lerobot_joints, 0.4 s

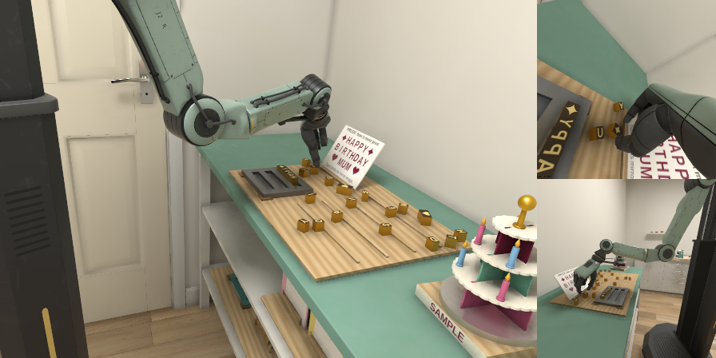R joints 6 16 85 23 -66 -59, 691 14 59, 22 -17 -96, 70 72 4, 17, tips 20 31 148, 20 82 150, 8 52 89, -13 48 79. Torso joints 716. Base. Camera -246 -674 452, 68 63 -38, 70 -71 6
{"j1.pos": 5.7, "j2.pos": 16.0, "j3.pos": 85.4, "j4.pos": 23.0, "j5.pos": -66.1, "j6.pos": -59.2, "grip.pos": 14, "thumb_x.pos": 19.6, "thumb_y.pos": 31.2, "thumb_z.pos": 148.5, "index_x.pos": 20.0, "index_y.pos": 81.7, "index_z.pos": 149.7, "middle_x.pos": 7.8, "middle_y.pos": 51.9, "middle_z.pos": 89.3, "ring_x.pos": -13.3, "ring_y.pos": 48.4, "ring_z.pos": 79.4, "t1.pos": 715.6, "forward.pos": 0.0, "left.pos": 0.0, "turn_left.pos": 0.0}

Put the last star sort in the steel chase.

{"j1.pos": 5.7, "j2.pos": 15.9, "j3.pos": 83.2, "j4.pos": 23.2, "j5.pos": -64.3, "j6.pos": -60.7, "grip.pos": 15, "thumb_x.pos": 19.6, "thumb_y.pos": 30.6, "thumb_z.pos": 148.3, "index_x.pos": 20.0, "index_y.pos": 81.9, "index_z.pos": 150.7, "middle_x.pos": 7.8, "middle_y.pos": 52.9, "middle_z.pos": 89.4, "ring_x.pos": -13.2, "ring_y.pos": 48.4, "ring_z.pos": 80.4, "t1.pos": 715.6, "forward.pos": 0.1, "left.pos": 0.0, "turn_left.pos": 0.0}
